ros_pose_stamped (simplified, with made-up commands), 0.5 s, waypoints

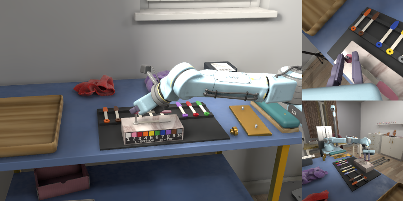R 839 131 106, 61 -51 -61, -66 -75 -2, 19. Camera 960 1059 547, -16 -90 -41, -99 17 1
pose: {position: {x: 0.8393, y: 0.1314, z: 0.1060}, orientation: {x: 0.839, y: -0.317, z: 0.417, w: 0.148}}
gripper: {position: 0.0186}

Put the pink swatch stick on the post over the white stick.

pose: {position: {x: 0.8395, y: 0.1299, z: 0.0752}, orientation: {x: 0.848, y: -0.319, z: 0.399, w: 0.144}}
gripper: {position: 0.0127}
